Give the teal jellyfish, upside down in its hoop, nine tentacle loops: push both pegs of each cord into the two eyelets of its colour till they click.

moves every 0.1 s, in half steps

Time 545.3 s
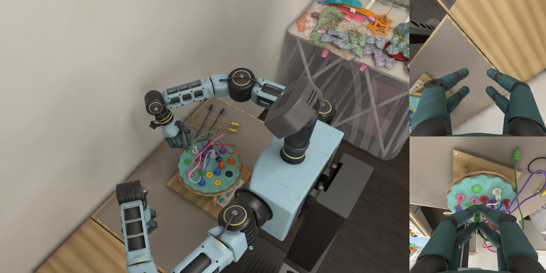C553 R481789462544588485534500594000t519497631i519507633m481508633r481492633e533731483 L449785378500600500402500481030t518523631i519477631m481477631r481523631e476732306

R504576499
R504546500500500500500
hold
hold
R504502500
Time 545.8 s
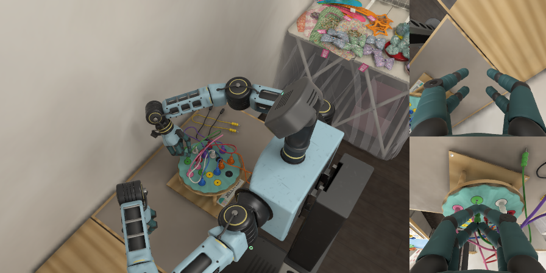C553 R481799462545588484533500594000t519497631i519507633m481508633r481492633e531736480 L450785378500600500402500481030t518523631i519477631m481477631r481523631e476732306

hold
hold
hold
hold
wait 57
R508502501
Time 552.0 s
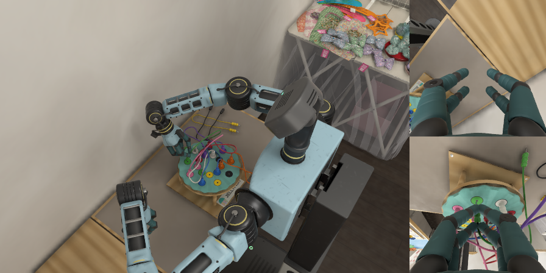C553 R481799462545588484533500594000t519497631i519507633m481508633r481492633e531736481 L450785378500600500402500481030t518523631i519477631m481477631r481523631e476732306

R512506501t499530479i500456462m500456463r500544463
R512508499t499532475i500453455m500453457r500547456
R512510499t500533474i500453454m500453455r500547455
R506510499
R502510500500500502500
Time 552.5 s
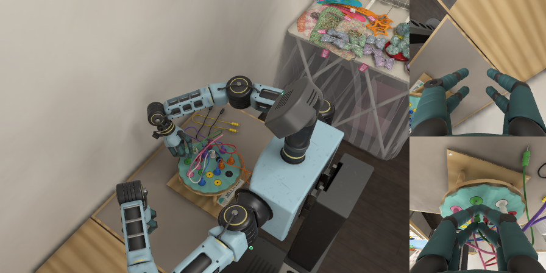C553 R483801462545588484533500594000t519498631i519506633m481507632r481493633e532737482 L450785378500600500402500481030t518523631i519477631m481477631r481523631e476732306

R494506501503500510500
R490502503507500521500
R484500502510500530500
R481502504510500533500m500455456
R486510502512500536500
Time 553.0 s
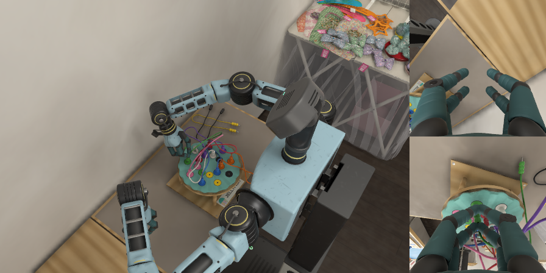C553 R481801462536592488533500594000t519498631i519506633m481506632r481494632e534734486 L450785378500600500402500481030t518523631i519477631m481477631r481523631e476732306

R492518501510500533500m500456457
R496528500509500525500
R500532500
R502528500
R502516500
